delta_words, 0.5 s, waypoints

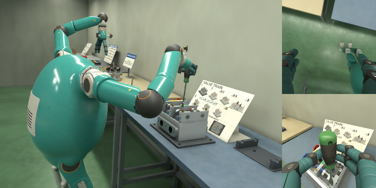R 240 158 1173, 44 41 80, 88 -1 -48, 25, tips 0 -21 145, 12 22 146, -12 20 146. L -273 145 1736, 0 100 0, 56 0 -83, 126, tips 0 75 145, 12 -74 147, -12 -74 147. Base. Camera 1400, 2 24 97, 100 -7 0

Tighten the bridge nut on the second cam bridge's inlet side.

R left 5 up 2 away 5 tipnear 1 ccw 35 close 15t500527488i500479492m500478491 L right 0 B500500500
